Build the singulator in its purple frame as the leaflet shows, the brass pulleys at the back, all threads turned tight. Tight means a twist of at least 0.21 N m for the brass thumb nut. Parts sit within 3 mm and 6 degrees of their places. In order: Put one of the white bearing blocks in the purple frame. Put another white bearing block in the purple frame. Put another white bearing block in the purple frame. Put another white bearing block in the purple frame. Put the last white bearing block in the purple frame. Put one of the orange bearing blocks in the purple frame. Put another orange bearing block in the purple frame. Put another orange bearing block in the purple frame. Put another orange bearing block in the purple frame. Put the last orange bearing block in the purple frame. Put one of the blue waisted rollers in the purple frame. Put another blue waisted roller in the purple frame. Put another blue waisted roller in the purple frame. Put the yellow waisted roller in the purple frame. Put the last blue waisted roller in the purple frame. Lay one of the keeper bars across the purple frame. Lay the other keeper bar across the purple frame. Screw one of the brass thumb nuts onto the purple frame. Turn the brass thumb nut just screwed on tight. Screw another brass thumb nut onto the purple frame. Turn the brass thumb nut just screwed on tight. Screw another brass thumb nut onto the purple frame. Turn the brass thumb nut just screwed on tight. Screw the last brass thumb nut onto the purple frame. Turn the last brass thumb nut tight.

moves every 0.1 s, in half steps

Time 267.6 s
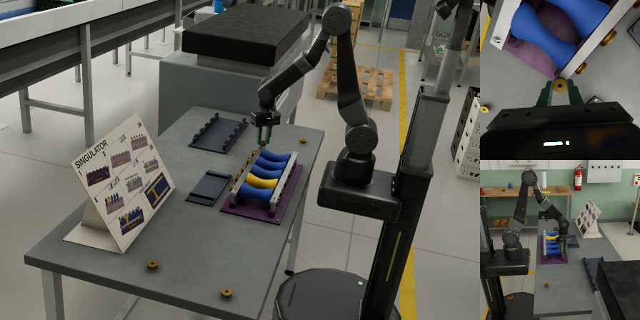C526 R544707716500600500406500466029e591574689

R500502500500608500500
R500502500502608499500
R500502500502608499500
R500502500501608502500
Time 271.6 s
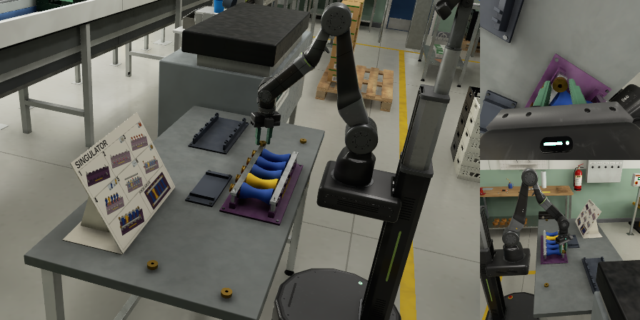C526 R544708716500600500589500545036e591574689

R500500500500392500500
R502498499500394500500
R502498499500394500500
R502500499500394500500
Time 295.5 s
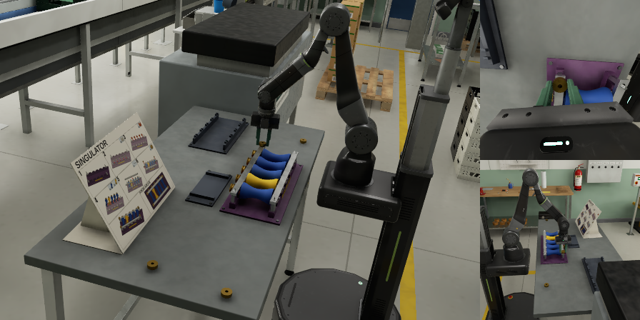C526 R544709716500600500599500488029e590575690

R502498499500496500500
hold
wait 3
R502500499500498500512
hold
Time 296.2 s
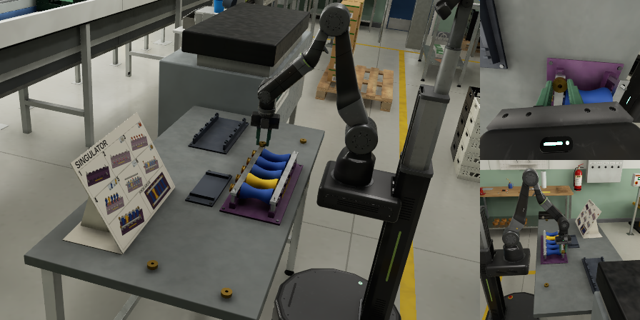C526 R544709716500600500599500489029e590575690

hold
hold
hold
hold
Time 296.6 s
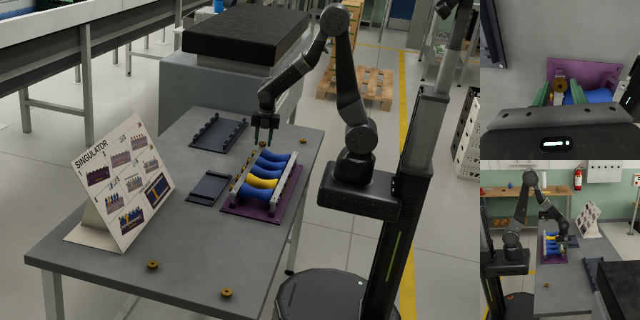C526 R544709716500600500599500490041e590575690

R502486499
R502466499
R511452516500498500500
R527450542500496500500
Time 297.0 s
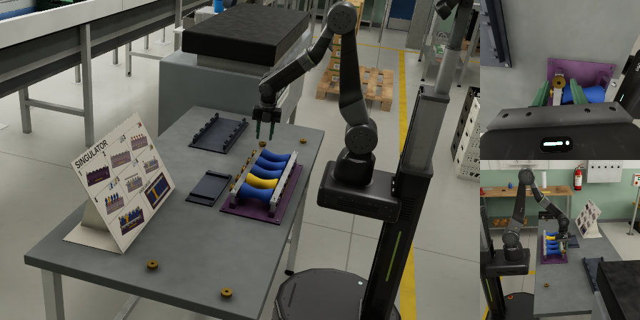C526 R545703717500600500600500490041e596573689

R543460569500494500500
R554482584500492500500
R558496591500492500500
R559500593502492499500
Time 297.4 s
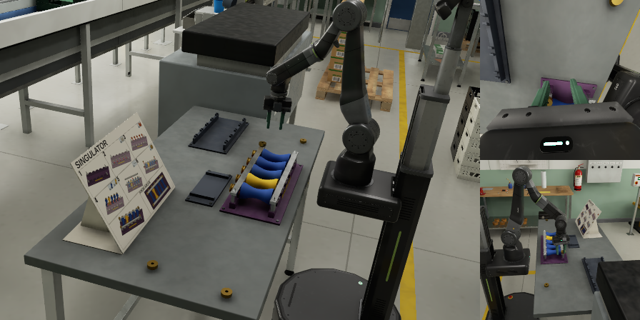C526 R557698737500600499600500496041e603571694

R559500595502492499500
R559500595502492499500
R559500593502492499500
R559500593502492499500
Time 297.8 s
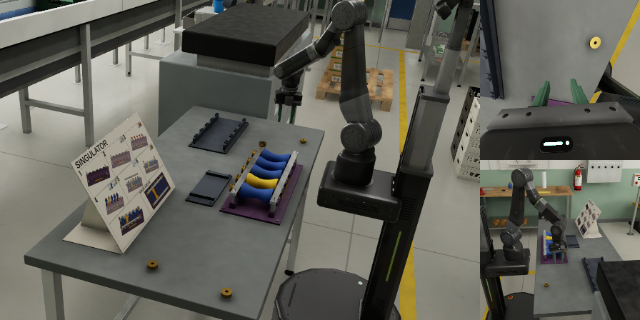C526 R570698758499600499600501502041e605572703

R559502593501492498500
R559502593501492498500
R559500593502490499500
R559500595502490499500
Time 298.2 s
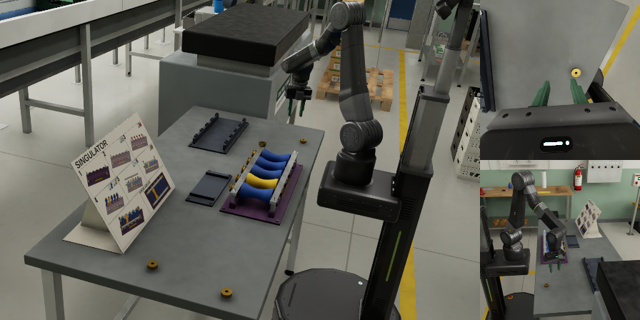C526 R583698779500600499600500509041e606575715

R557500596502492499500
R557500594502492499500
R558500591502492499500
R558500591502492499500
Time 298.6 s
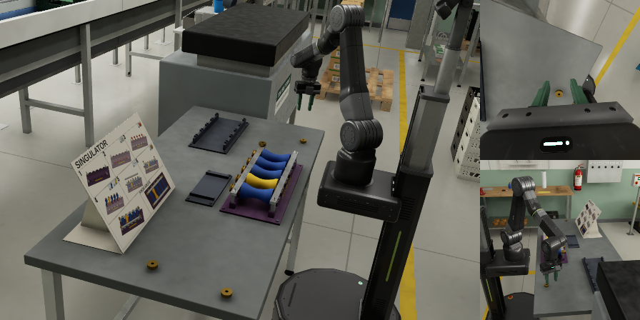C526 R594698798499600500599501515041e609580728

R558504591499492498500
R556512590500492500500
R547536576502492499500
R534566552502492499500
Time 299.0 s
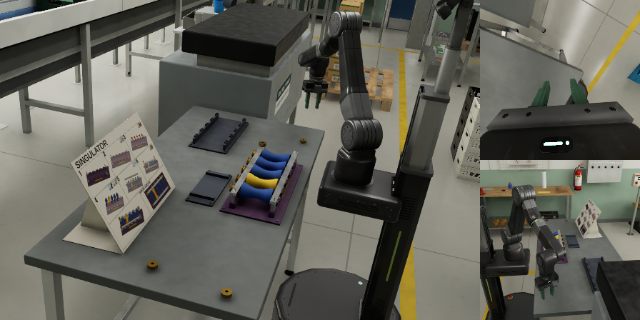C526 R607704819500600499598500522041e612588743

R519576528502494499500
R507564508502496499500
R499540498
R499516496
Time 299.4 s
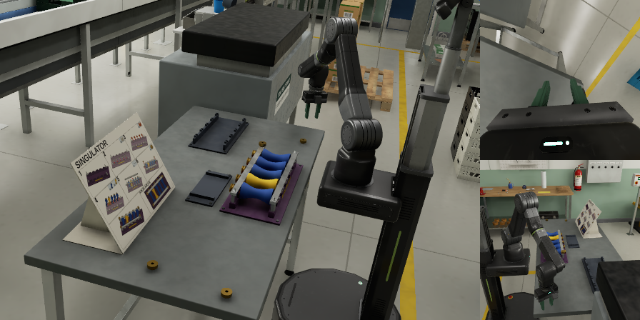C526 R608716821500600499597500524041e611595752

hold
hold
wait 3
R499498496
hold
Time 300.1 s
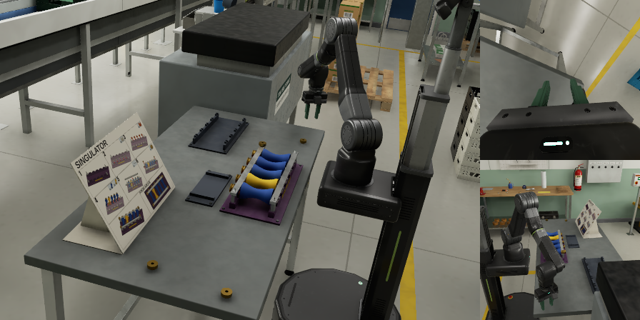C526 R608716821500600500597500524041e611595752

hold
hold
B500503500
B500513500
B500527500
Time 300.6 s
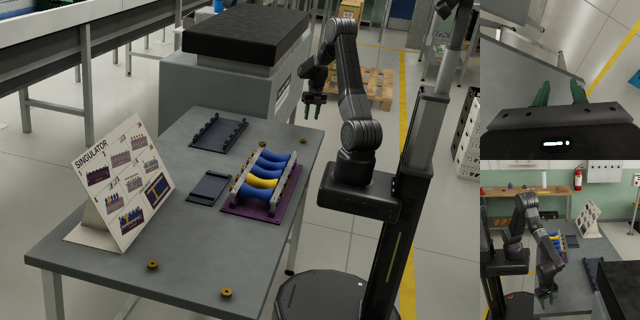C526 R608717820500600499597500524041e610595750

B500540500
B500550501
B500556501
B500559500
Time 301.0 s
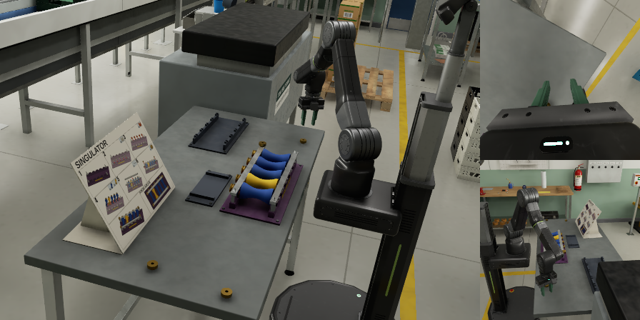C526 R601716799500600500597500524041e604595729

B501557500
B501552501
B500543501
B500532500
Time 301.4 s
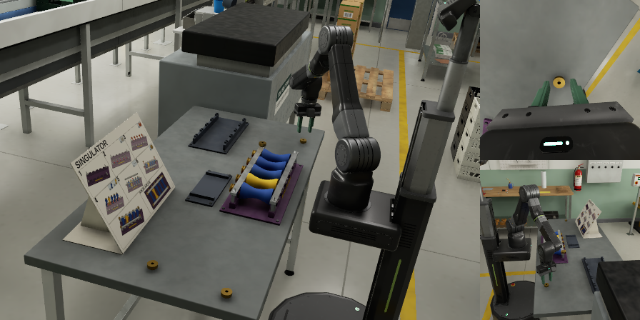C526 R594716776500600500597500525041e597596708

B500519500
hold
hold
hold
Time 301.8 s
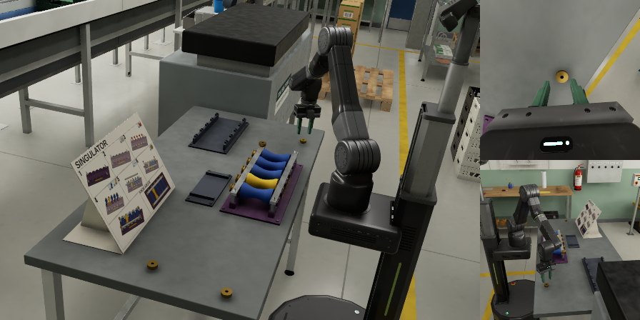C526 R593716772500600500597500525041e596596703

hold
hold
hold
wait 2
R504512499
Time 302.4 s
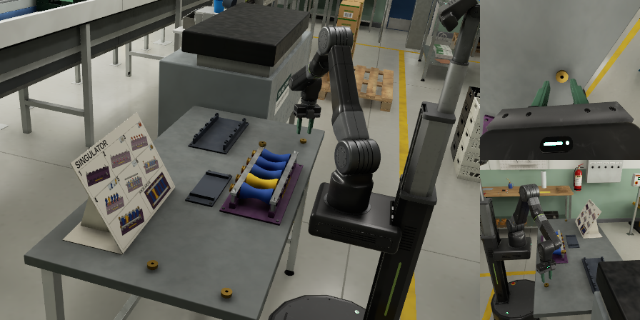C526 R593716772500600500597500525041e596595703

R506524500
R504532501
R502534499
R501530498
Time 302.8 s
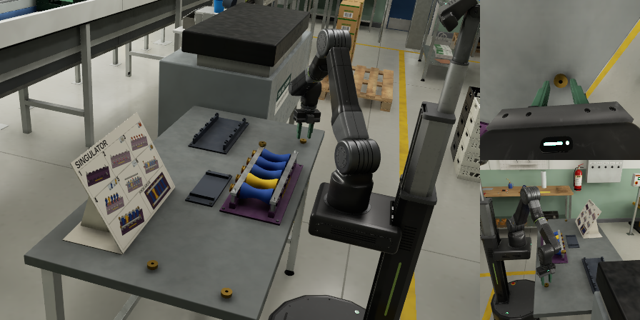C526 R594723772500600500597500525041e596599707

R501520498
R501510498
hold
hold
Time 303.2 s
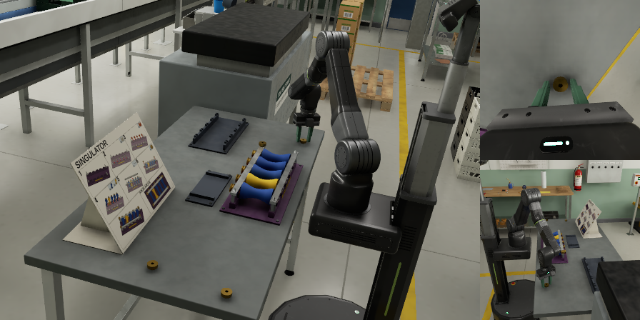C526 R594726772500600500597500525041e595601708

R499498498500500500460
hold
hold
hold
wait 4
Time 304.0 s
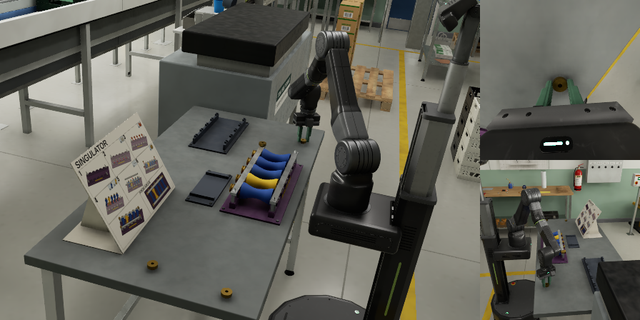C526 R594726772500600500597500525029e595601708

R501478498
R501458498502498499500
R501440498502488499500
R499430498500474500500
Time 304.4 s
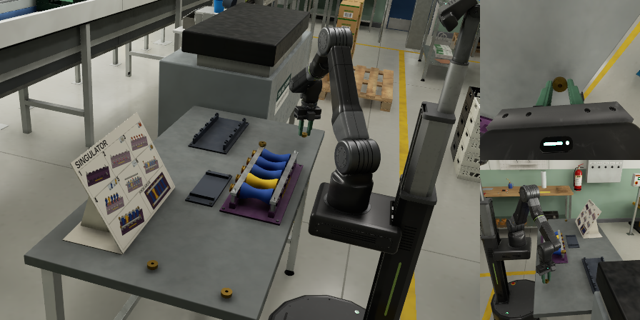C526 R594718772500600500596500528029e596596704

R499432498498466501500
R501438496500466500500
R499444488500466500500
R494448479500464500500
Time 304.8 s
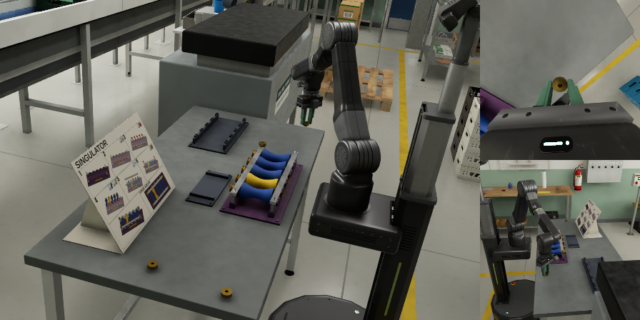C526 R594703771500600500583500555029e598590697

R490456465500464500500
R489464455500464500500
R487476448500464500500
R484484446500464500500
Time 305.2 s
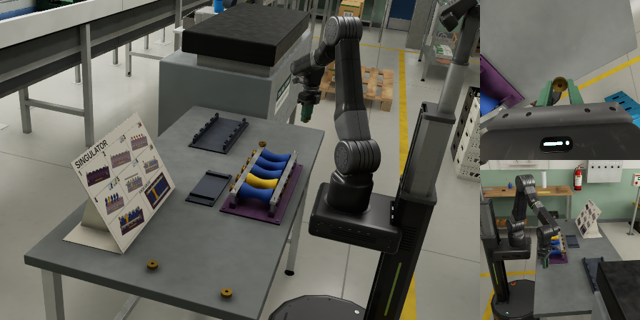C526 R591697762500600500567500574029e598583687

R484490444500464500500
R485494442500466500500
R485498442498466501500
R483498442498464501500
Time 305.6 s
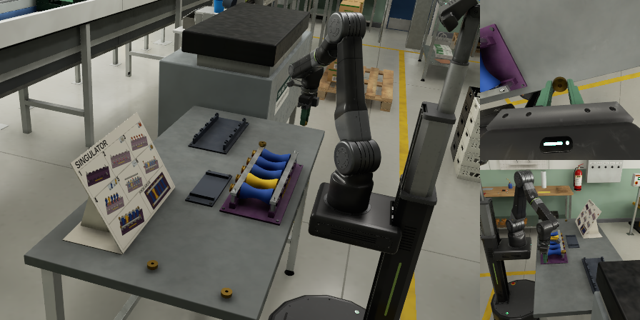C526 R588696750500600500545500590029e598579679

R484498444500464500500
R485498442500464500500
R483498442500464500500
R483500442500466500500
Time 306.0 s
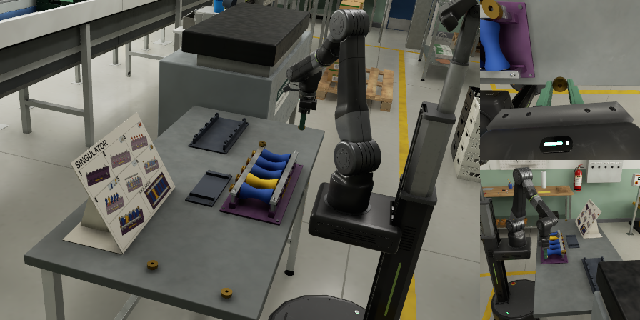C526 R584696738500600500518500598029e598575670

R483500442500466500500
R486498444500464500500
R486498444500464500500
R483498442500464500500
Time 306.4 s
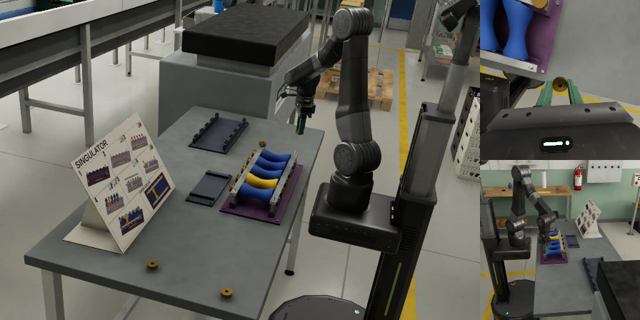C526 R580696724500600501487499599029e599572662

R483498442498464501500
R483498442498464501500
R486500444500466500500
R486500446500468500500
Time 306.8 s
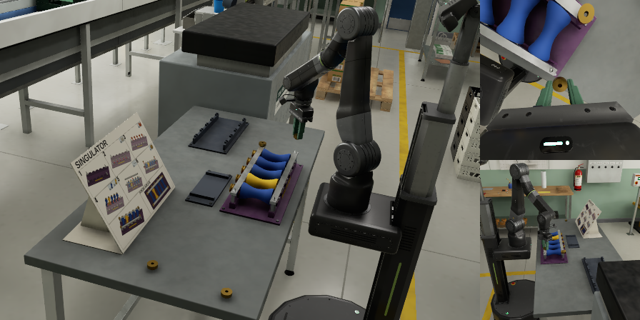C526 R577696713500600500463500593029e600570654

R487498456500474500500
R490498465500482500500
R494500481
R498500494498498501500
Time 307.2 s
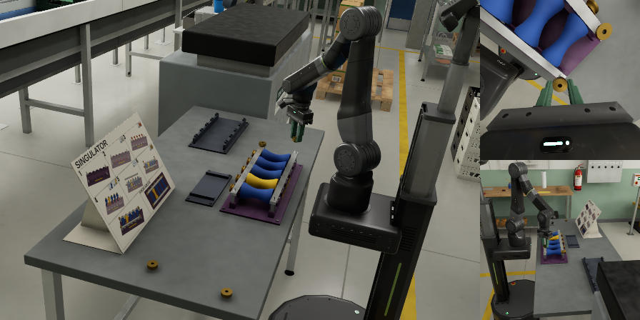C526 R575696705500600500450500587029e602569649

hold
hold
hold
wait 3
R504518501
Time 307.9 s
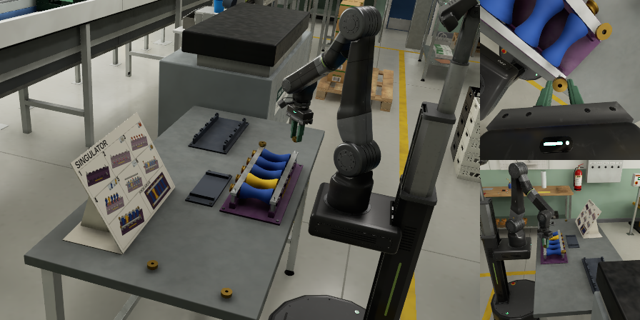C526 R575696706500600500450500587029e602569649

R509538502
R507546502502500501500
R505542503
R502530499
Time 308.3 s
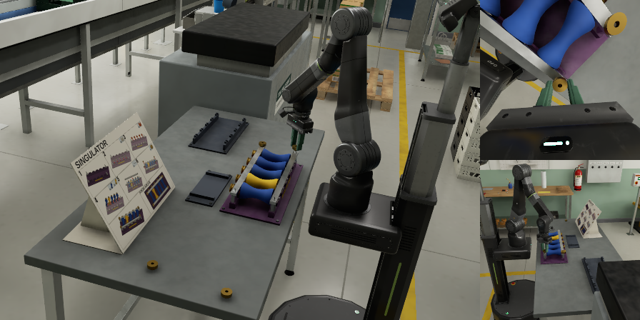C526 R576706707500600500450500587029e597571656

R500520500
hold
R499504498
hold
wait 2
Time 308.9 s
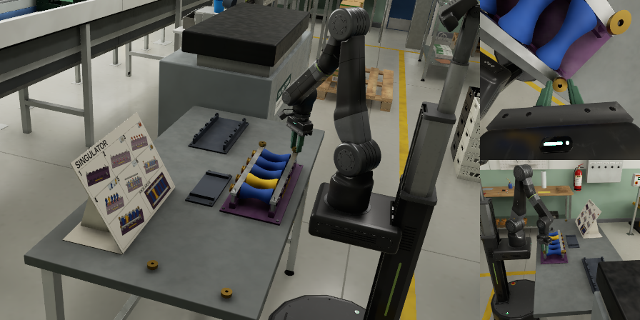C526 R576707707500600501450499587029e595572658

R499502498500542500500
R499502498500586500500
R499500498500600500500
R499500498500602500500
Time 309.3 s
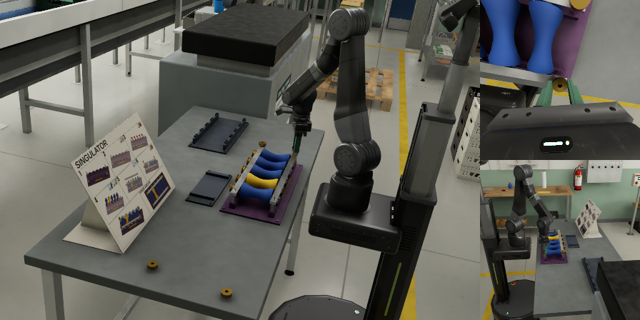C526 R576707707500600501509499600029e595572658

R499500498500602500500
R499500498501602502500
R499500498501602502500
R499500498500600500500
